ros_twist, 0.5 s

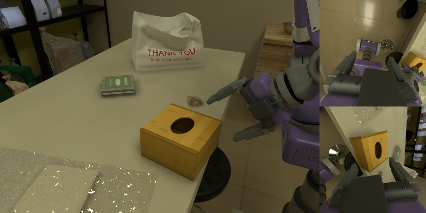R 291 -358 160, -11 -70 -70, -10 -69 71, 94. L 428 -34 335, 0 0 -100, 0 -100 0, 94. Camera 743 -326 456, -78 -34 -53, -40 91 1

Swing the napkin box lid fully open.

right_twist: {linear: {x: -0.008, y: -0.040, z: -0.050}, angular: {x: -0.20, y: 0.03, z: -0.04}}
right_gripper: {position: 0.094}
left_twist: {linear: {x: 0.000, y: 0.000, z: 0.000}, angular: {x: 0.00, y: 0.00, z: 0.00}}
left_gripper: {position: 0.094}
